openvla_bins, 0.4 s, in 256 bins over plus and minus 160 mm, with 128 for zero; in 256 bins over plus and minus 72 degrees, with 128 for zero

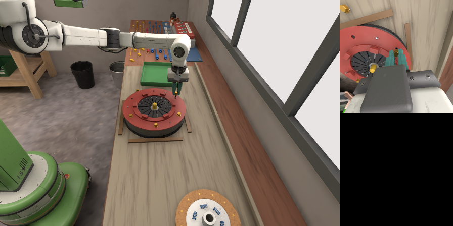R 31 -105 948, -6 73 68, 100 0 9, 13. Base. Camera 696, 6 -73 -68

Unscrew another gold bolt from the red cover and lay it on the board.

137 98 142 127 145 144 22 128 128 128
